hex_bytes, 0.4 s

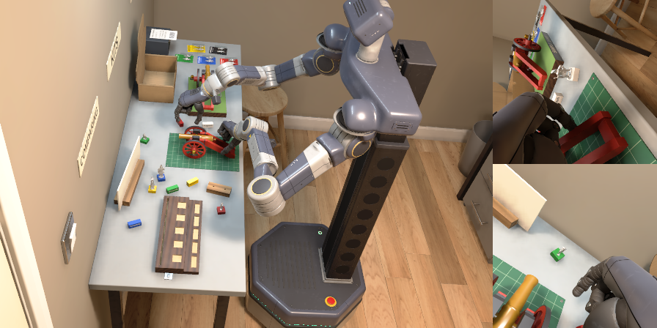R -68 1226 1493, -6 100 0, -100 -6 2, 32, tips 15 14 124, 15 79 126, 7 44 75, -10 40 66, -21 39 59. L 68 1282 1431, -49 87 -1, 1 0 -100, 27, tips 17 -18 124, 17 -74 125, 7 -45 63, -10 -43 56, -22 -42 51. Base. Camera 2138, 8 69 72, 99 -12 0

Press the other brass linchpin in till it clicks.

7BF7FF7087EC82C79FAA18008008008008008008008008008008008008008008007F38007EF8008008009F27ED8BC80C7F973E80E80080782080180F81D800800800800800800
